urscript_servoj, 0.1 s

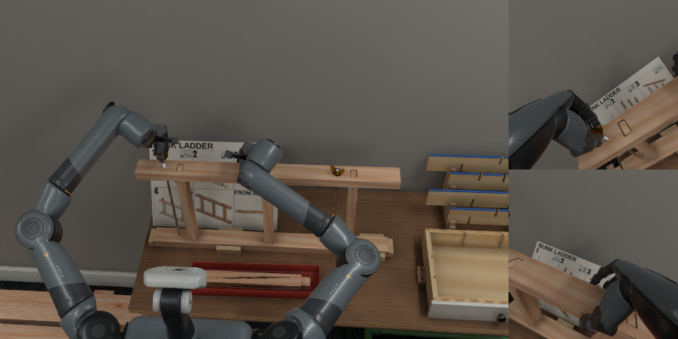R joints 76 55 -46 104 70 -79 70, 641 -61 353, -1 36 -93, 100 -1 -1, 32, tips 16 15 124, 27 81 125, 6 45 64, -14 42 57. L joints 105 66 -72 75 -93 81 -144, 643 163 410, 0 0 -100, -100 -4 0, 8, tips 17 -33 124, 24 -57 124, 6 -59 124, -13 -42 59. Torso joints 527. Base. Camera -588 -267 1692, 68 9 -73, 8 -100 -5
servoj([1.3277, 0.9685, -0.7999, 1.8111, 1.2289, -1.3705, 1.2221]) # right
rq_move(170) # right
set_thumb([0.016, 0.015, 0.124]) # right
set_index([0.027, 0.081, 0.125]) # right
set_middle([0.006, 0.045, 0.064]) # right
set_ring([-0.014, 0.042, 0.057]) # right
servoj([1.8328, 1.1507, -1.2651, 1.3097, -1.6276, 1.4182, -2.5203]) # left
rq_move(233) # left
set_thumb([0.017, -0.033, 0.124]) # left
set_index([0.024, -0.057, 0.124]) # left
set_middle([0.006, -0.059, 0.124]) # left
set_ring([-0.013, -0.042, 0.059]) # left
set_torso([0.527])
set_base([0.000, 0.000, 0.0000])

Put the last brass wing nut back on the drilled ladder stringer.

servoj([1.3248, 0.9706, -0.7980, 1.8132, 1.2297, -1.3657, 1.2155]) # right
rq_move(210) # right
set_thumb([0.020, 0.047, 0.116]) # right
set_index([0.024, 0.048, 0.116]) # right
set_ring([-0.013, 0.042, 0.057]) # right
servoj([1.8234, 1.1557, -1.2667, 1.3236, -1.6305, 1.4099, -2.5119]) # left
rq_move(255) # left
set_thumb([0.017, -0.037, 0.123]) # left
set_index([0.024, -0.055, 0.123]) # left
set_middle([0.006, -0.056, 0.123]) # left
set_base([0.000, 0.000, 0.0002])
